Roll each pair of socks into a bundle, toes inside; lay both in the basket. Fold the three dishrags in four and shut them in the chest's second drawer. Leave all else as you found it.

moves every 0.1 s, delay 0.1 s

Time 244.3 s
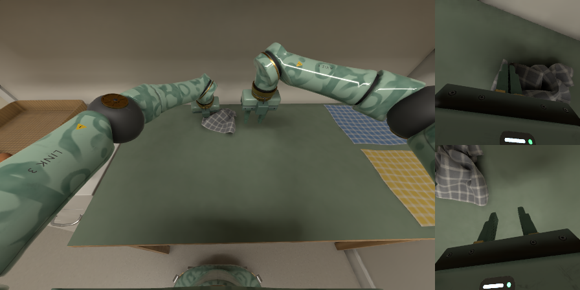C550 R535589357500598518600500501042e590536301 L488607390496589545600500509002e452542306 E500550

L491494493498500500500
L491493494497500499500
L491494494
L488494492497499499500
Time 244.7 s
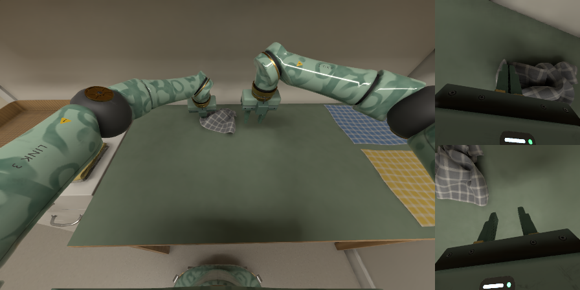C550 R535589357500598518600500501042e590536301 L484606388496591542600500510002e447539306 E500550

L483495489496498499500
L481496487496498499500
L481496487496499499500
L481496487495499499500
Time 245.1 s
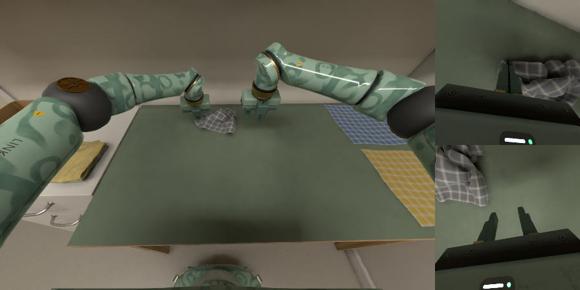C550 R535589357500598518600500501042e590536301 L478604384496592538599499512002e437535307 E500550

L481496487495498499500
L481496488496498499500
L481497487496498499500
L484498485495499499500
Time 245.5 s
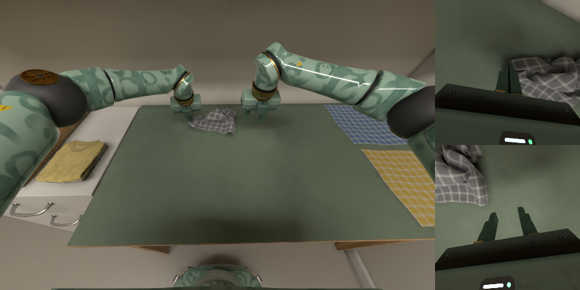C550 R535589357500598518600500501042e590536301 L470602379497595532599499514002e428532306 E500550

L487498484494500499500
L489499483494500500500
L488499483494500500500
L488499483493500500500
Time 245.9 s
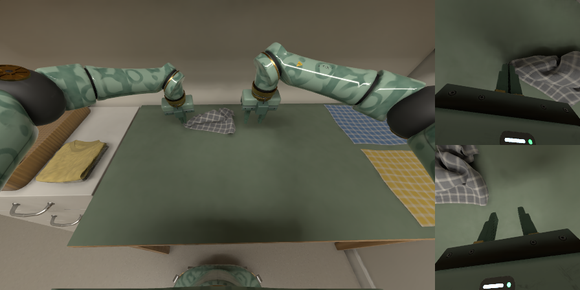C550 R535589357500598518600500501042e590536301 L464602373498597525599499515002e421530304 E500550

L488499483493500499500
L489500482494500499500
L490500484495500499500
L493499489496500500500
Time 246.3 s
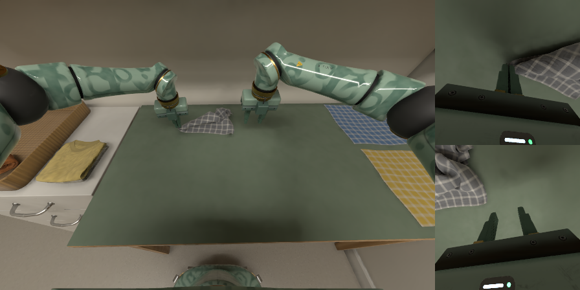C550 R535589357500598518600500501042e590536301 L459602366498599516599499515002e415528302 E500550

hold
hold
hold
hold
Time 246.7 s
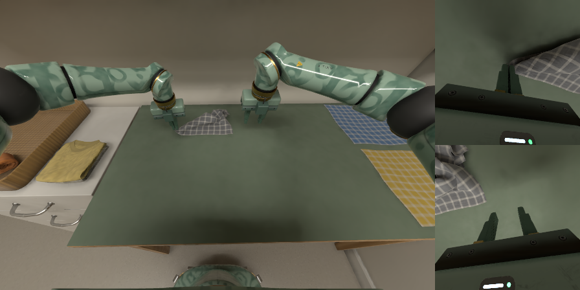C550 R535589357500598518600500501042e590536301 L457602363498599513599500515002e413528302 E500550

R490505503500500500496
R480510507499500500494
R475513508
R475513508499501500500
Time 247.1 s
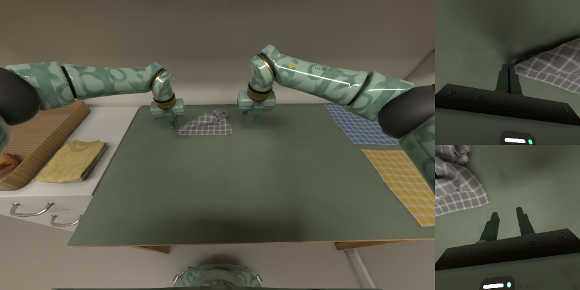C550 R531591358500599517600500501036e586537302 L457602363498599513599500515002e413528302 E500550

R476513508499501500500
R476513508499500500496
R475513508499500500500
R477513508
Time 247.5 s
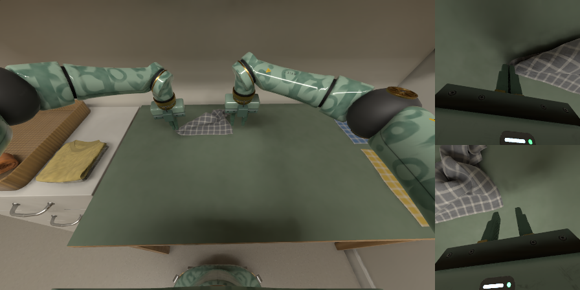C550 R521596362500599515600500501032e574540305 L457602363498599513599500515002e414528302 E500550

R485512506
R493512503
R498511501
R498512500
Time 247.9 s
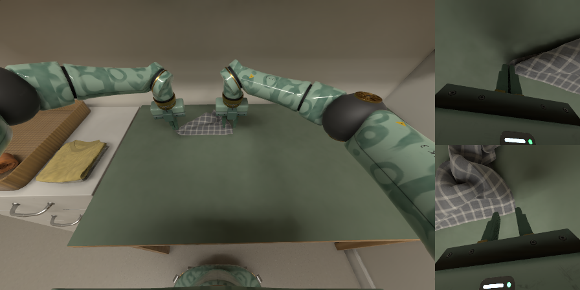C550 R514602365500599514600500501032e565543306 L457602363498599513599500515002e414528302 E500550

R498512501
R498511500
R499506500
hold
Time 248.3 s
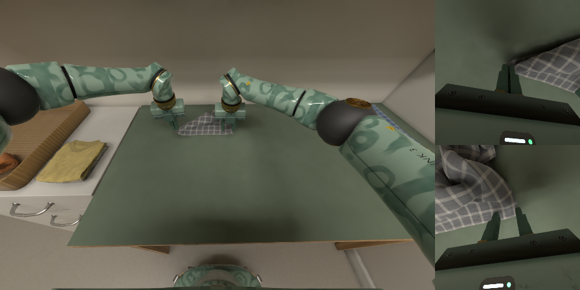C550 R513607365500599514600500500032e563546306 L457602363498599513599500515002e414528302 E500550

hold
hold
R500500500
R500502500
R500503499
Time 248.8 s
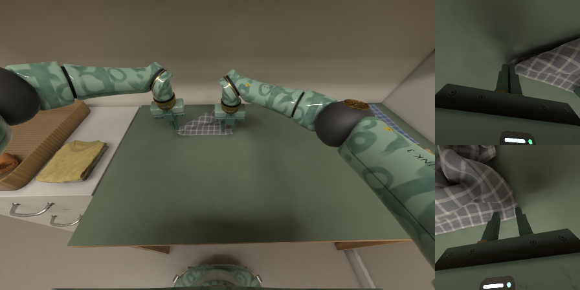C550 R513608365500599515600500501032e563546306 L457602363498599513599500515002e414528302 E500550

R500503500
R500503500
R500503500
R500502500
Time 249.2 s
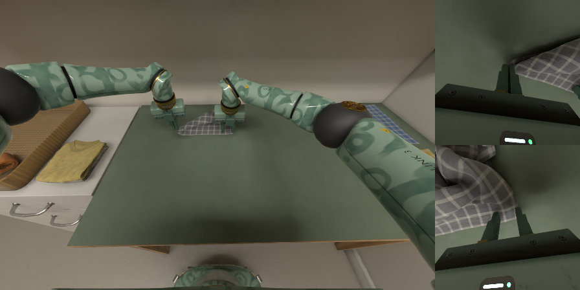C550 R513610365500599514600500501032e563547305 L457602363498599513599500515002e414528302 E500550

R500503500
hold
hold
hold
hold
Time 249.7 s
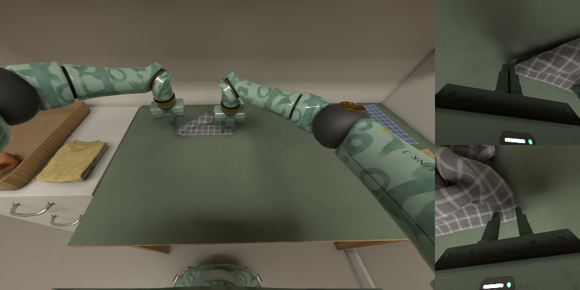C550 R513610366500599514600500500032e562547306 L457602363498599513599500515002e414528302 E500550

R500503500500500501494
hold
hold
R500502500500500500500
R500503500500500500494
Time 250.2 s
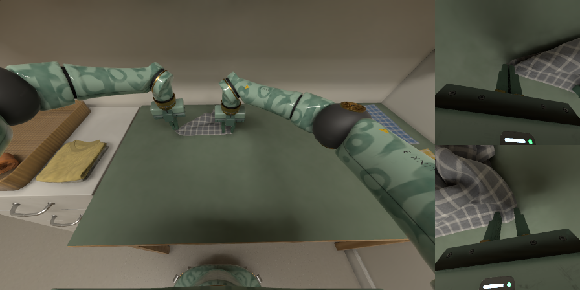C550 R513610366500599514600500500026e562547306 L457602363498599513599500515002e414528302 E500550

hold
hold
R499502499
R499503499500500500494
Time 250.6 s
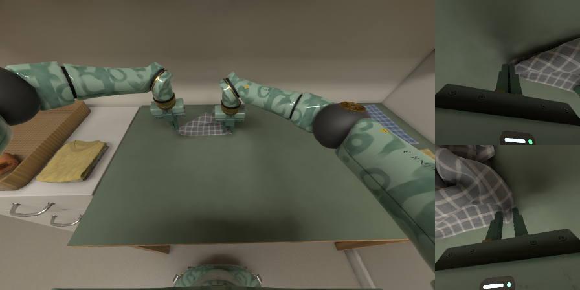C550 R513610366500599514600500500021e562547306 L457602363498599513599500515002e414528302 E500550

hold
hold
hold
R500503500500500501494
hold
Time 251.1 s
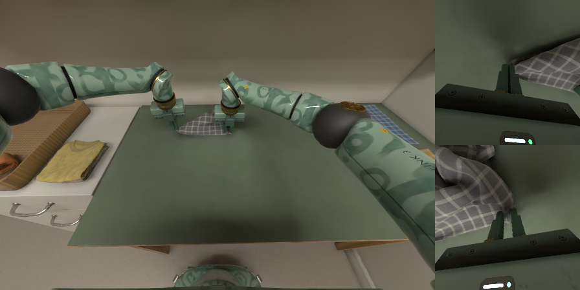C550 R513610366500599514600500500016e562547306 L457602363498599513599500515002e414528302 E500550

hold
hold
R500503499500500500497
hold
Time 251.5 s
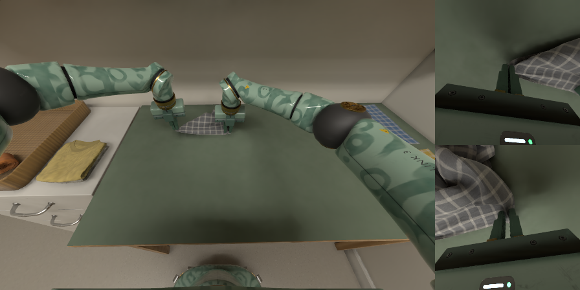C550 R513610366500599514600500500010e562547306 L457602363498599513599500515002e414528302 E500550

hold
hold
R500503500500500500495
hold
hold
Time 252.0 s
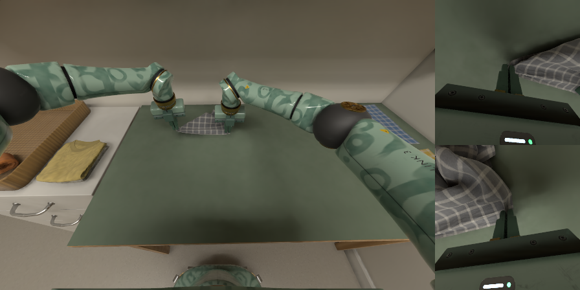C550 R513610366500599514600500500002e563547306 L457602363499599513599500515002e414528302 E500550

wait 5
R500495496 L501496498500501500500
R500487492500499499500 L502493495500503500500
R500480490 L503491494501504500500
R499479490 L504491493501504500500
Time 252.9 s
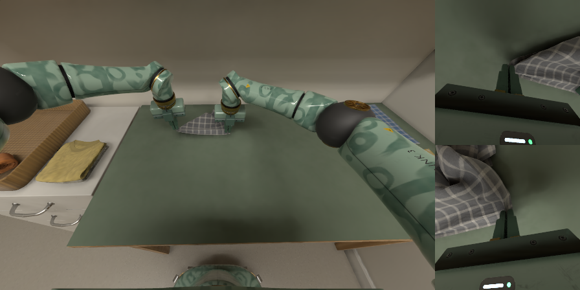C550 R513608364500599515600500501002e564546305 L458601362499599513599500513002e413527301 E500550

R499480491499500500500 L504491494500504500500
R499480490 L503491493500504500500
R500479483500500500500 L502486485501503499500
R501478476502500500500 L501481477502501499500
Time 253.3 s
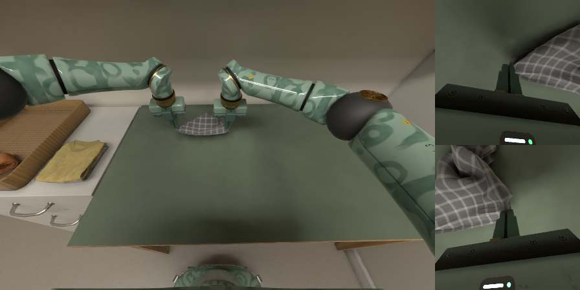C550 R513599360500599514600500501002e567541306 L459597360499599514600500507002e411524301 E500550

R501478472502500500500 L501478472502500500500
R501479472502500500500 L501479472502500501500
R501480473 L501479473
R501479473502500500500 L500478473502500500500
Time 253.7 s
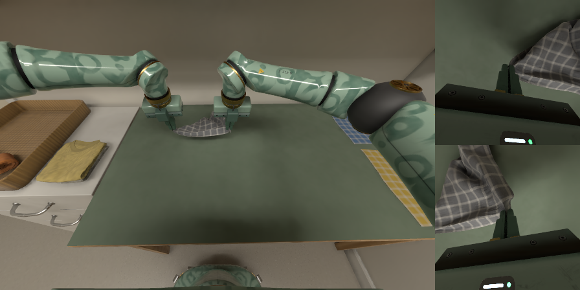C550 R513590350500598517600500501002e575536305 L459589350500598518600499506002e404518296 E500550

R501479472502500500500 L500478473
R501478471502500499500 L501478472502500500500
R501478472502500499500 L501478471502500500500
R500477471503500500500 L501477470503500500500
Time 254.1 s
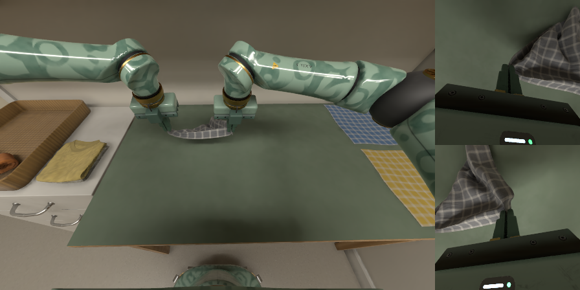C550 R513582339500598521600500501002e581531304 L460580339500598521600499506002e398512291 E500550

R500476469503500500500 L501476470503500500500
R501476469503500500500 L501476470503500500500
R501476470503500500500 L500476470503500500500
R501476470503500500500 L500475470503500500500
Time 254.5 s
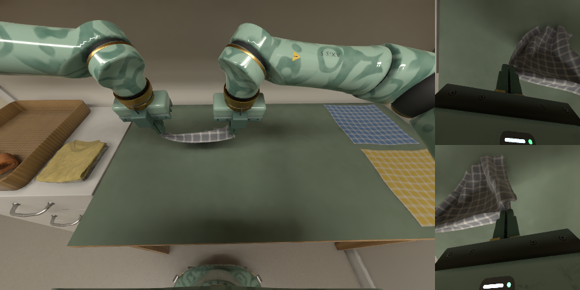C550 R513572327500597526600500501002e584524302 L460570326500597526600498506002e393506285 E500550

R501476470503500499500 L500475470503500500500
R501476471503500499500 L501475471503500501500
R500475478502500500500e496484497 L501475478
R500473486501500500500e499486497 L501474486501500500500
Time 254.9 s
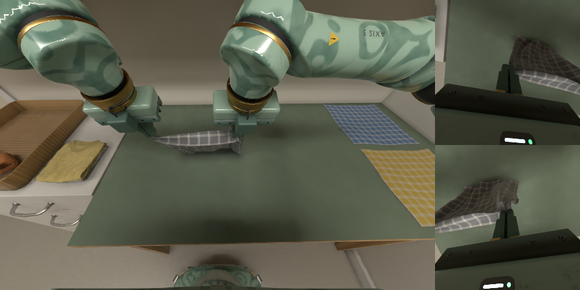C550 R513562314500595530600500501002e585517301 L460560314500595531600498506002e390501278 E500550

R500473490501500500500 L500473490
R500473491 L500473491501501500500
R500473490501500500500 L500473491
R500473491501500500500 L501473491501500500500
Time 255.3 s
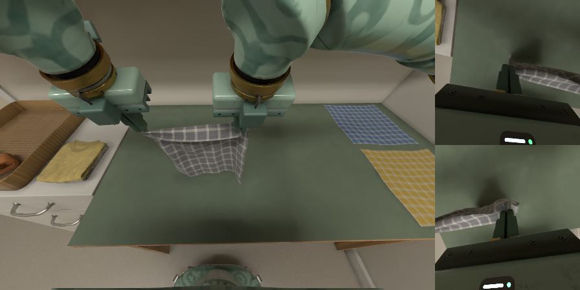C550 R513551310500595532600500501002e584511299 L460550309500595532600498506002e389496274 E500550

R500474491 L501473491501500500500
R500475491501500499500 L500475491501500500500
R500484494 L500483494501500500500
R500494498
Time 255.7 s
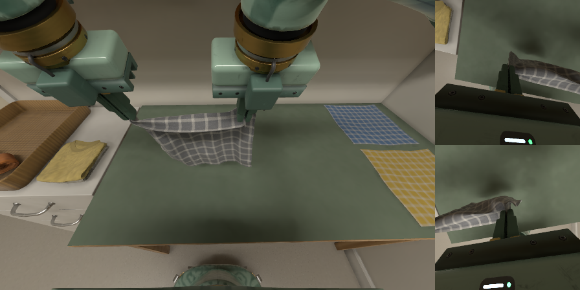C550 R513540306500594533600500501002e583503297 L460539305500594534600498506002e389491270 E500550

hold
hold
hold
hold
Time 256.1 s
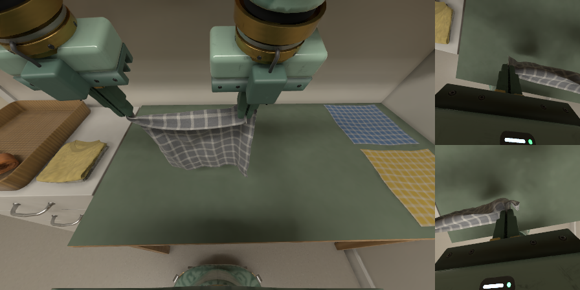C550 R513538305500594534600499501002e583502296 L460537305500594534600498506002e389491269 E500550

hold
L500500500
hold
hold
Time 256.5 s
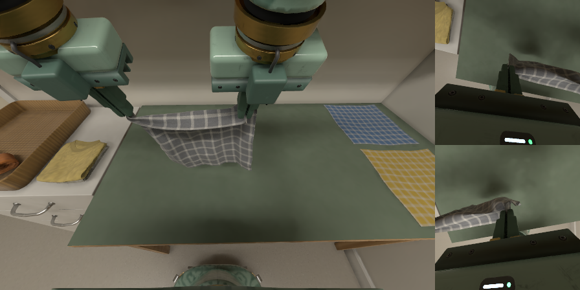C550 R513538305500594534600499501002e583502296 L460537305500594534600498506002e389491269 E500550

hold
hold
hold
hold
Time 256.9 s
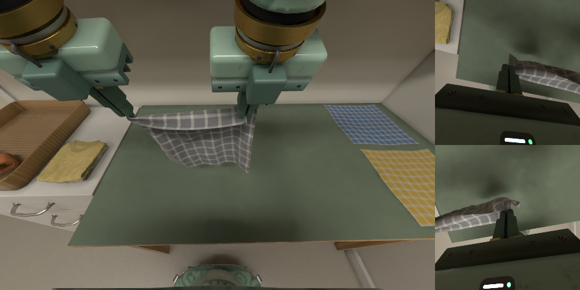C550 R513538305500594534600499501002e583502296 L460537305500594534600498506002e389491269 E500550

hold
hold
hold
hold
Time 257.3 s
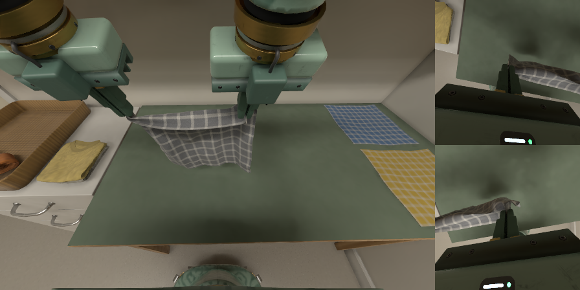C550 R513538305500594534600499501002e583502296 L460537305500594534600498506002e389491269 E500550

hold
hold
hold
hold
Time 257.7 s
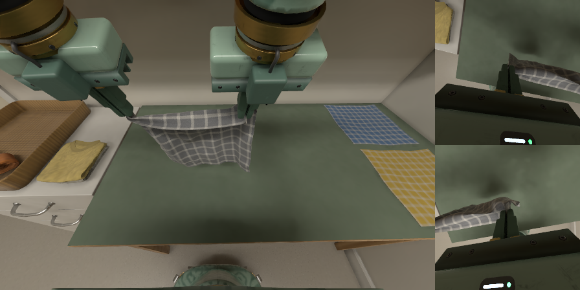C550 R513538305500594534600499501002e583502296 L460537305500594534600498506002e389491269 E500550

hold
hold
hold
hold
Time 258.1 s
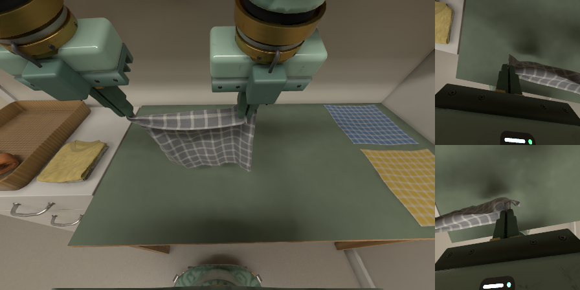C550 R513538305500594534600499501002e583502296 L460537305500594534600498506002e389491269 E500550

hold
hold
hold
hold
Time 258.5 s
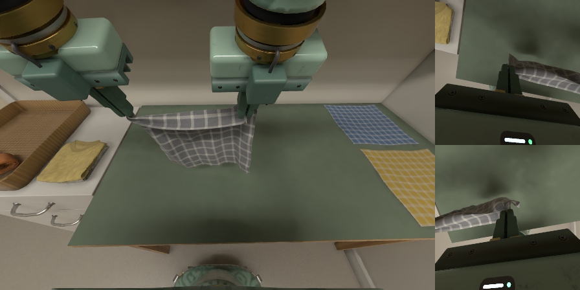C550 R513538305500594534600499501002e583502296 L460537305500594534600498506002e389491269 E500550

hold
hold
hold
hold
hold
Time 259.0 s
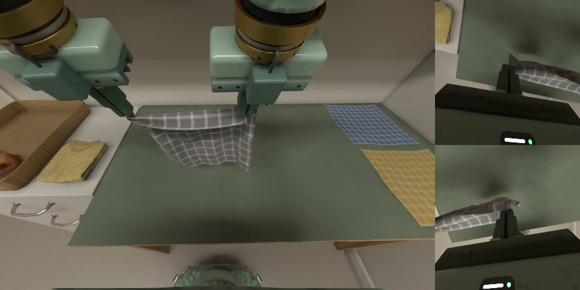C550 R513538305500594534600499501002e583502296 L460537305500594534600498506002e389491269 E500550

hold
hold
hold
hold
R500505488498500500500 L500505489497500500500
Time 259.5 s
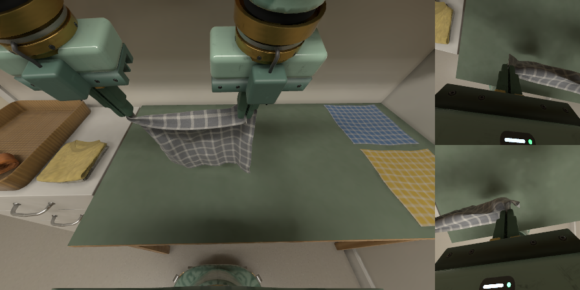C550 R513538305500594534600499501002e583502296 L460537305500594534600498506002e389491269 E500550

R501510477495500501500 L500511478495500500500
R501513472493500501500 L500514472493500500500
R501513475493500500500 L501514474493500500500
R500514486 L501515485
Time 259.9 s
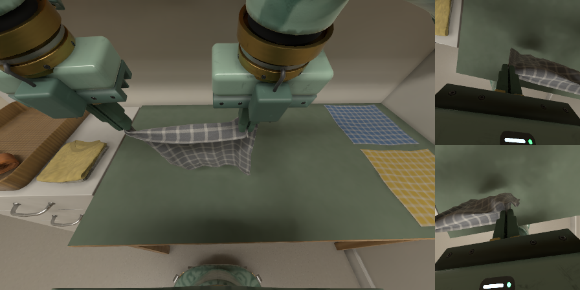C550 R513542298499596528600501501002e582505298 L460541298500596529600498506002e388492269 E500550

R499514498498500500500 L500515498
R499515504 L500515505
R500514507 L500514507
R500511510 L500511509
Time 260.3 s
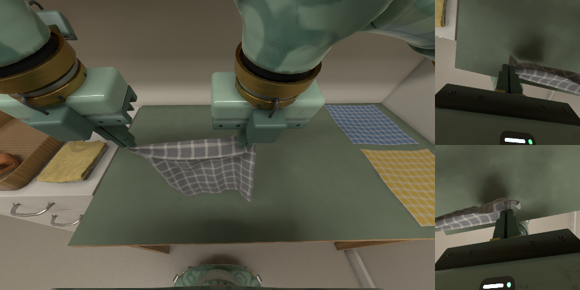C550 R513548296499597524600500501002e582509299 L460547295500597525600499506002e388494271 E500550

R500508513501500500500 L500508513
R500506516 L500507516
R500507516 L500507517
R499507516 L500507516501500500500
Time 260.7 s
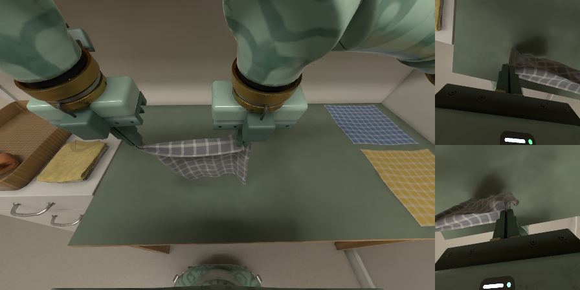C550 R513552301500597525600500501002e583512300 L460552301500597525600499506002e388497274 E500550

R499507516501500500500 L499507515
R500506515 L499506515501500500500
R500506516501500501500 L500507516
R500508516 L500508516501500500500
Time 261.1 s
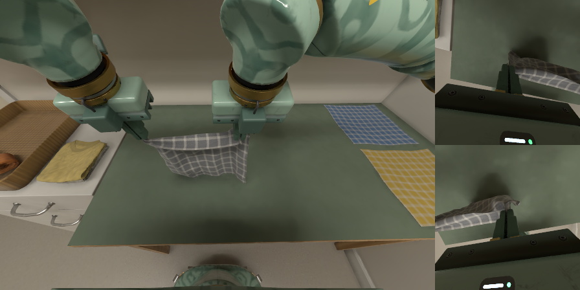C550 R513556308500597525600500501002e584514300 L460555307500597525600499506002e389499276 E500550

R499509516501500500500 L500509516e503502504
R499510516 L500510516
R499510516 L500510516
R500510516 L500510516
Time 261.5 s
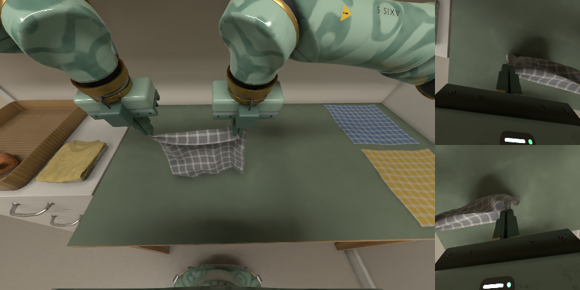C550 R513559315500597526600500501002e584516301 L460558314500597526600499506002e391499278 E500550

R500510516 L500510516
R500509516 L499510516
R500510516 L499510516
R499510516 L500510516
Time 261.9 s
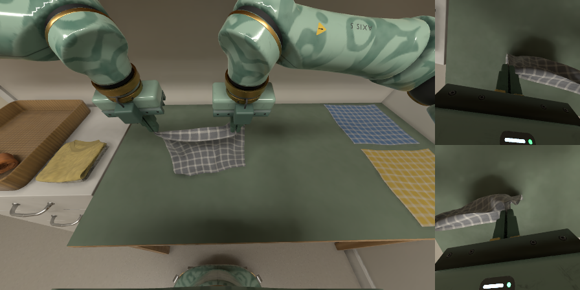C550 R513563322500597526600500501002e584519301 L460563321500597526600499506002e392502281 E500550

R499510516 L500510516
R499511516500500501500 L500512516
R500512516 L500513516500500500500
R500513516499500500500 L500514516499500500500
